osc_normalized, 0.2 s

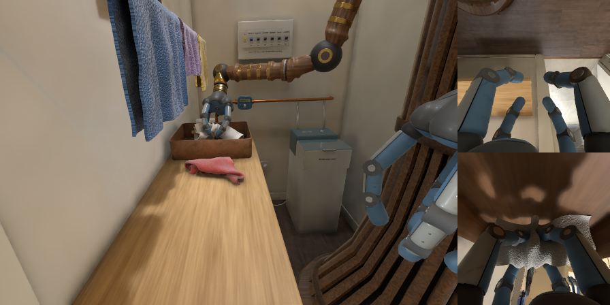R 614 -250 939, 11 62 -78, -77 55 32, 29, tips 0 -23 177, 24 -1 177, -5 26 177, -29 0 176. L 317 408 1004, 31 0 -95, -67 71 -22, 59, tips 0 40 179, 40 0 179, 0 -39 179, -39 0 179. Base. Camera 534 632 1202, 3 -93 -36, -100 -2 -3

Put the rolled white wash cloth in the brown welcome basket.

[0.005, -0.010, -0.051, 0.000, 0.015, 0.003, 0.85, 0.000, 0.000, 0.000, 0.000, 0.000, 0.000, 0.000, 0.000, 0.000, 0.000, 0.000, 0.000, 0.000, 0.000, 0.000, 0.000, 0.000, 0.000, 0.39, 0.000, 0.000, 0.000, 0.000, 0.000, 0.000, 0.000, 0.000, 0.000, 0.000, 0.000, 0.000, 0.000, 0.000, 0.000]
